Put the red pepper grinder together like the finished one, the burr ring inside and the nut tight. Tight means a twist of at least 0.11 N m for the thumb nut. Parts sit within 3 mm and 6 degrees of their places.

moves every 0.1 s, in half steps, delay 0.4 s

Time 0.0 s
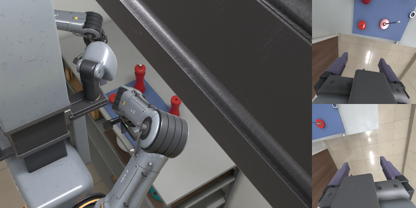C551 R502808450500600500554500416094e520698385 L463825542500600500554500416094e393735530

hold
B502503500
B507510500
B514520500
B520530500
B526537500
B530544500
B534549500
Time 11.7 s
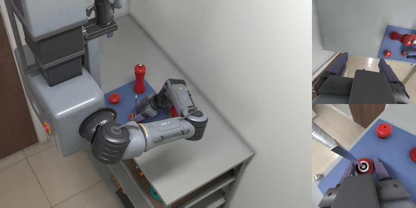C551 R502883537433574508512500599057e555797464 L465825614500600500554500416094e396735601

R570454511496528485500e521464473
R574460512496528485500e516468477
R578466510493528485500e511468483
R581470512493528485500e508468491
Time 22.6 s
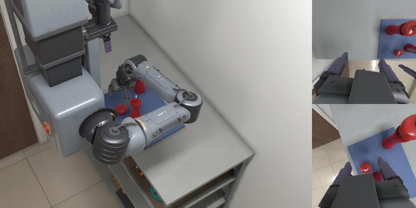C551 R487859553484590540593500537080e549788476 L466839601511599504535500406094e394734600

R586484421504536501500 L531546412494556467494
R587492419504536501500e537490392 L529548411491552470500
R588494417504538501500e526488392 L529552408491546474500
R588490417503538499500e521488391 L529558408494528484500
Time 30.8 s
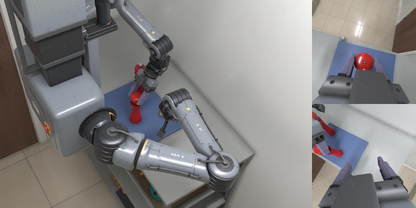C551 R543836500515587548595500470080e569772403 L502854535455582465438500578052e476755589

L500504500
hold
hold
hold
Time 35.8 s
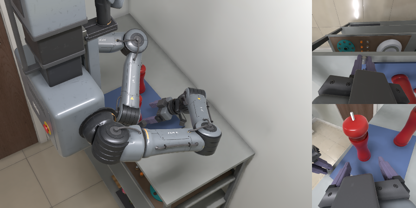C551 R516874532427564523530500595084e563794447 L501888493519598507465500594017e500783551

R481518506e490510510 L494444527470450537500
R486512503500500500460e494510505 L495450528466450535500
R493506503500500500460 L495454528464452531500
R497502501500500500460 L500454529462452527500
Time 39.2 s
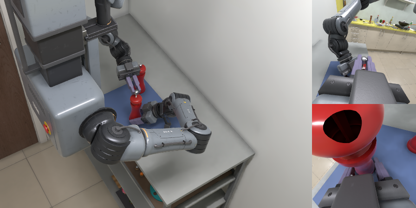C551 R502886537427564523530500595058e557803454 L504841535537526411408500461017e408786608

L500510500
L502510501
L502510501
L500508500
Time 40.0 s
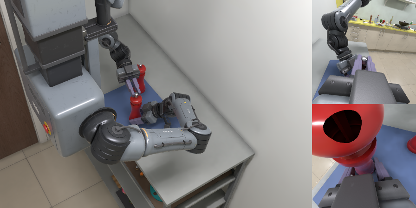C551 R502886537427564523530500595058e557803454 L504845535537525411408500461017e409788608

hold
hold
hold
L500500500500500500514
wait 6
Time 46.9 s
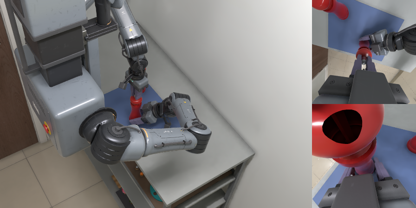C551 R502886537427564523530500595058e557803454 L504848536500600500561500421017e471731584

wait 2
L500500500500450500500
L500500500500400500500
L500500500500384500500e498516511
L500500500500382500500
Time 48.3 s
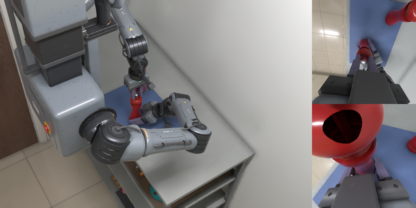C551 R502886537427564523530500595058e557803454 L504848536500600500580500561025e470738588

L500500500500382500500
L500500500500382500500e498516506
L500500500500382500500
L500500500502382501500
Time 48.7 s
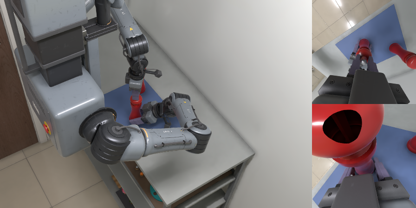C551 R502886537427564523530500595058e557803454 L504848536500600500502500600025e470742590

L500500500500382500500e501514503
L500500500500382500500
L500500500500382500500
L500500500500382500484e501514503
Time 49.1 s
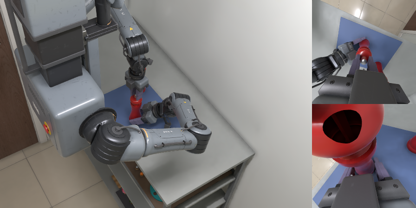C551 R502886537427564523530500595058e557803454 L504848536500600500423500564025e469746592

L500500500500382500500e501490498
L500500500500398500500e502484494
L500500500500482500500
L500500500500572500500
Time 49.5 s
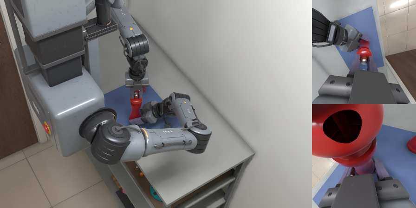C551 R502886537427564523530500595058e557803454 L504848536500600500402500479025e469750593

L500500500500612500500e503482492
L500500500500618500500
L500500500500618500500
L500500500500618500500
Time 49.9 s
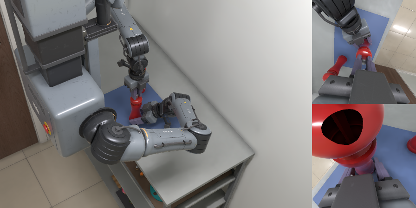C551 R502886537427564523530500595058e557803454 L504848536500600500417500445017e469748593

L500500500500618500500
L500500500500618500500
L500500500500618500500
L500500500500618500500e502480489
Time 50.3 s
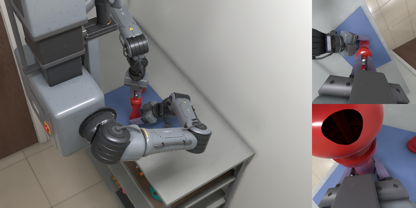C551 R502886537427564523530500595058e557803454 L504848536500600500405500531017e469745592

L500500500500618500500
L500500500501618498500
L500500500501618498500e504482491
L500500500500618500500
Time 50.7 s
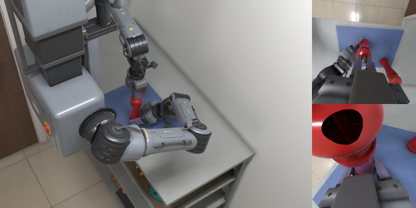C551 R502886537427564523530500595058e557803454 L504848536500600500464500593017e470743591

L502500501500618500500e503480488
L500500500500618500500
L500500500500618500500
L500500500500618500500e503478485
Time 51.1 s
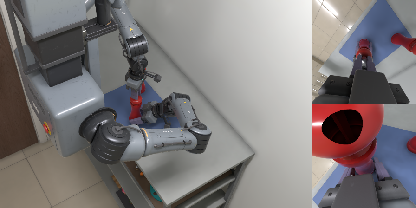C551 R502886537427564523530499595058e557803454 L504848536500600500551500586017e470739588

L500500500500618500500
L500500500500618500500
L500500500500618500500e503480485
L500500500500610500510
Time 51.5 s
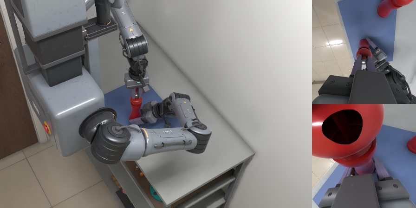C551 R502886537427564523530500595058e557802454 L504848536500600500599500513017e471735586

L500500500500568500508
L500500500500524500500
hold
hold
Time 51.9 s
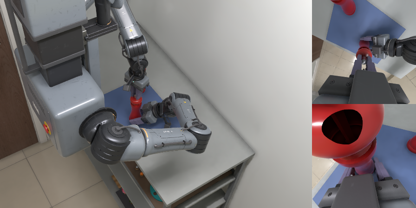C551 R502886537427564523530500595058e557803454 L504848536500600500573500431017e472730583

hold
hold
hold
L500500500500450500500
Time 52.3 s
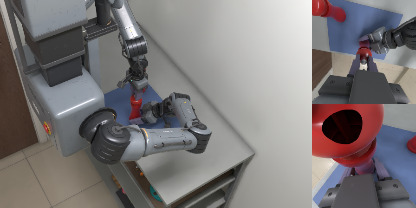C551 R502886537427564523530500595058e557803454 L504848536500600500557500418025e472729582

L500500500500400500500e497514512
L500500500500382500500
L500500500500382500500
L500500500500382500500e498518513
L500500500501382498500
L500500500501382498500
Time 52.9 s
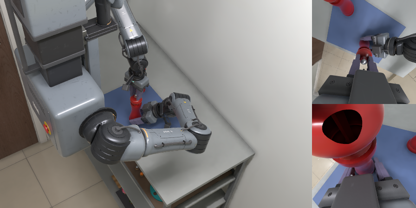C551 R502886537427564523530500595058e557803454 L504848536500600500583500445025e472731583

L501500498500382500500e498518511
L501500498500382500500
L500500500500382500500
L500500500500382500500e498518511
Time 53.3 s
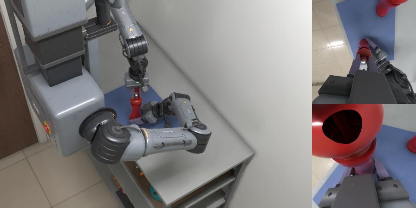C551 R502886537427564523530500595058e557802454 L504848536500600500595500531025e471735586

L502500501500382500500
L500500500500382500500e498514506
L499502502500382500500
L500500500500382500500
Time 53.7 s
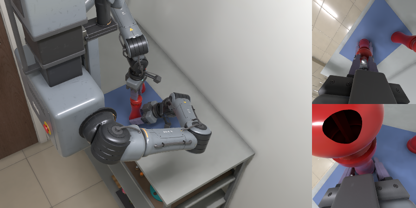C551 R502886537427564523530500595058e557803454 L504848536500600500535500594025e470740589

L500500500500382500500e499514504
L500500500500382500500
L498500499502382501500
L500500500502382501500e502516504
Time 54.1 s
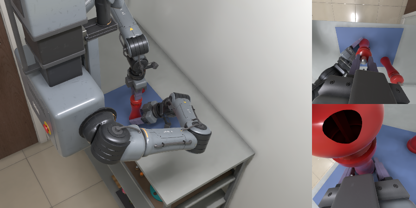C551 R502886537427564523530500595058e557803454 L504848536500600500448500586025e469743591

L500500500500382500500
L500500500500382500500e498516506
L500500500500382500484
L500500500500382500500e501490496
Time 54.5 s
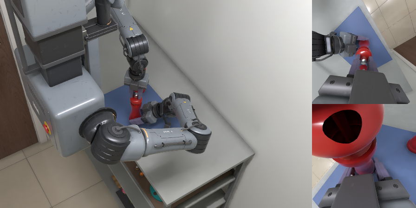C551 R502886537427564523530500595058e557803454 L504848536500600500401500513025e469747592

L500500500500400500500e502482494
L500500500500482500500
L500500500500570500500e502488494
L500500500500610500500
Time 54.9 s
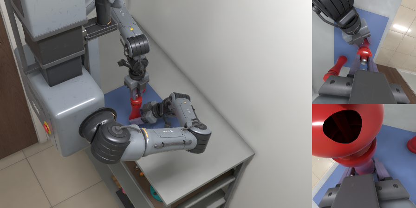C551 R502886537427564523530500595058e557802454 L504848536500600500428500430025e469751594

L500500500500618500500e503482492
L500500500500618500500
L500500500500618500500
L500500500500618500500
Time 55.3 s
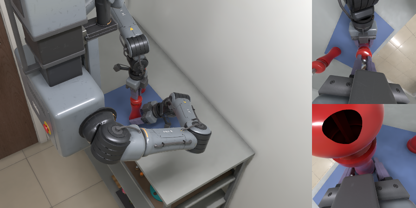C551 R502886537427564523530500595058e557803454 L504848536500600500440500420017e469747592

L500500500500618500500
L500500500500618500500
L500500500500618500500
L500500500500618500500e502480489
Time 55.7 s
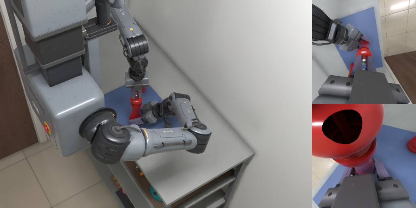C551 R502886537427564523530500595058e557802454 L504848536500600500400500497017e470744591

L500500500500618500500
L500500500500618500500
L500500500500618500500e503480488
L500500500500618500500
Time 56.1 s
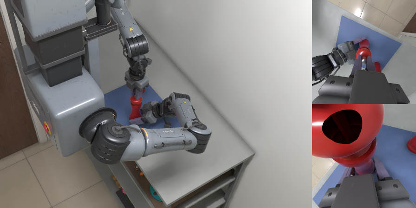C551 R502886537427564523530500595058e557802454 L504848536500600500435500576017e470742590

L500500500500620500500
L500500500500620500500e503482488
L500500500500618500500
L500500500500618500500e503478485
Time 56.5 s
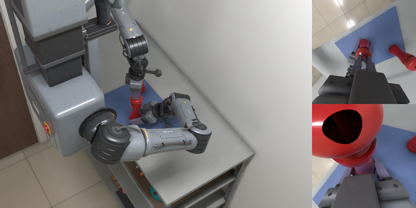C551 R502886537427564523530500595058e557803454 L504848536500600500519500598017e470737588

L500500500500618500500
L500500500500618500500e504478483
L500500500500618500500
L500500500500618500500
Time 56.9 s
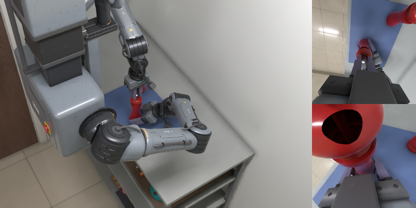C551 R502886537427564523530500595058e557803454 L504848536500600500589500546017e471734585

L500500500500610500510e502480482
L500500500500568500508
L500500500500524500500
hold
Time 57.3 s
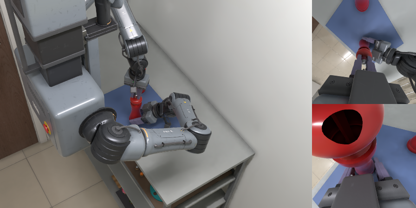C551 R502886537427564523530500595058e557802454 L504848536500600500591500458017e472729582

hold
hold
hold
hold
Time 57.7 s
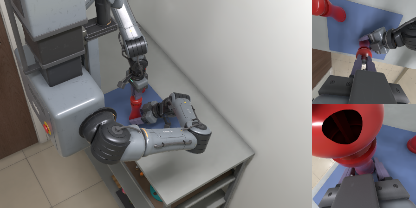C551 R502886537427564523530500595058e557803454 L504848536500600500557500418017e472726579

L500500500500450500500
L500500500500400500500
L500500500500382500500e497518515
L500500500500382500500
L500500500500382500500
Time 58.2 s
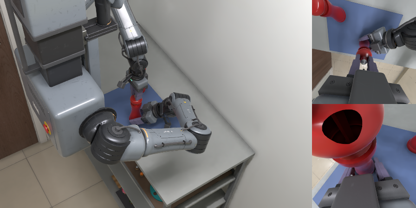C551 R502886537427564523530500595058e557803454 L504848536500600500561500421025e472726579

L500500500500382500500e497520515
L500500500500382500500
L502500501500382500500
L500502500500382500500e499516509
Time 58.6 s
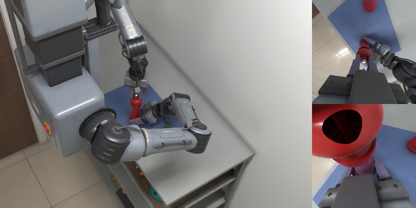C551 R502886537427564523530500595058e557803454 L504848536500600500600500498025e472730583

L500500500502382501500
L500500500502382501500
L500500500500382500500
L500500500500384500500e496516509
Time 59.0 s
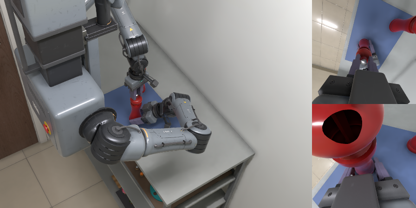C551 R502886537427564523530500595058e557803454 L504848536500600499564500577025e471735587

L500500500501382498500
L500500500501382498500
L500500500500382500500e500516507
L500500500500382500500
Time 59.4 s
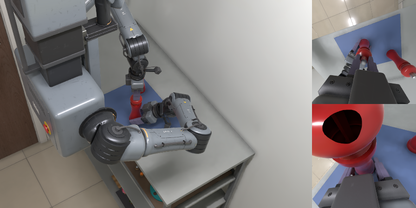C551 R502886537427564523530500595058e557803454 L504848536500600500480500598025e470740589

L500500500500382500500e499514504
L500500500500382500500
L500500500500382500500
L500502500500382500500e500518507
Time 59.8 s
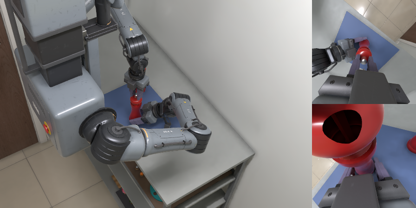C551 R502886537427564523530500595058e557803454 L504848536500600500411500545025e470743591

L500500500500382500484
L500500500500382500500e498514506
L500500500500398500500
L500500500500482500500
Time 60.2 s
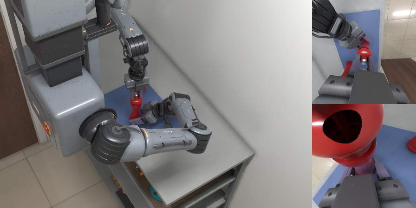C551 R502886537427564523530500595058e557803454 L504848536500600500409500458025e469747592

L500500500500570500500e501486496
L500500500500610500500
L500500500500618500500
L500500500500618500500e503482492
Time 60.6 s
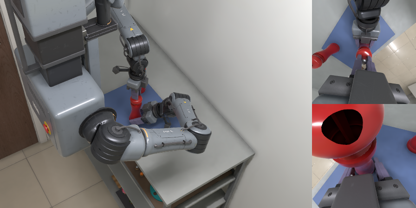C551 R502886537427564523530500595058e557802454 L504848536500600500462500408017e469750593

L500500500500618500500
L500500500500618500500e502478489
L500500500500618500500
L500500500500618500500
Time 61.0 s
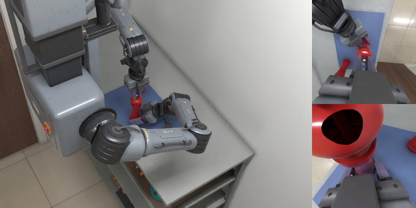C551 R502886537427564523530500595058e557803454 L504848536500600500407500464016e469748593

L500500500500618500500
L500500500500618500500e505482489
L500500500500618500500
L500500500500618500500e505478486
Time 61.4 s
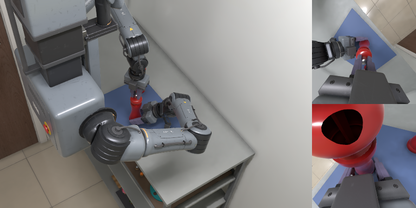C551 R502886537427564523530500595058e557803454 L504848536500600500409500541016e469743591

L500500500500620500500
L500500500501618498500
L500500500501618498500e503480488
L500500500500618500500
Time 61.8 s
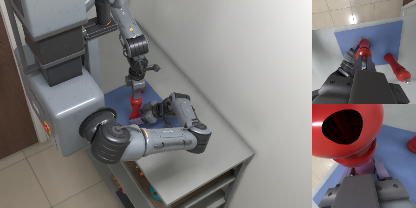C551 R502886537427564523530500595058e557802454 L504848536500600500486500599016e470740589

L500500500500618500500
L500500500500618500500e504478483
L500500500500618500500
L500500500500618500500
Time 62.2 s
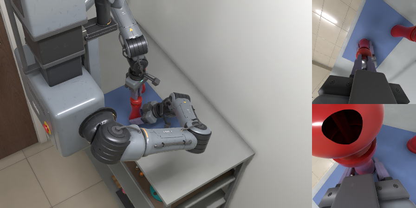C551 R502886537427564523530500595058e557802454 L504848536500600500569500572016e471736587

L500500500500618500500e504482483
L500500500500618500500
L500500500500610500510e502478482
L500500500500570500508
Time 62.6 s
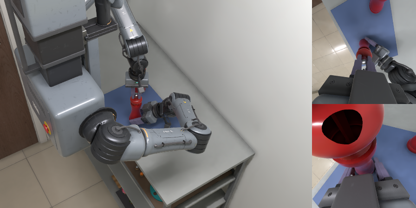C551 R502886537427564523530500595058e557802454 L504848536500600500600500491016e472731583

hold
hold
hold
hold
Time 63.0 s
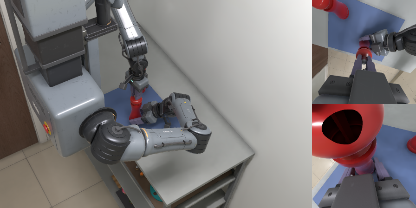C551 R502886537427564523530500595058e557803454 L504848536500600500561500421016e472727580

hold
hold
hold
hold
L500500500500452500500
